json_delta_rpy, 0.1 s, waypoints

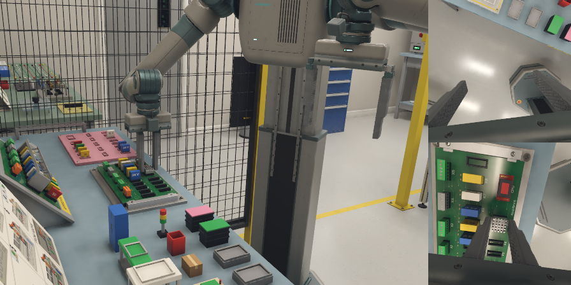R 455 -240 49, 0 0 -100, -86 50 -1, 32. L 542 335 298, 0 0 -100, 0 -100 0, 128. Base. Camera 1381 531 514, -82 -48 -30, -52 86 4

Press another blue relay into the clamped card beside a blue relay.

{"right": {"position": {"x": -59.7, "y": -94.5, "z": 30.0}, "rotation": {"roll": 0.2, "pitch": -0.2, "yaw": 0.4}, "grip": 0.30}, "left": {"rotation": {"roll": 0.0, "pitch": -0.1, "yaw": 0.0}}, "base": {"forward": 0.0, "left": -0.2, "turn_left": 0.0}}
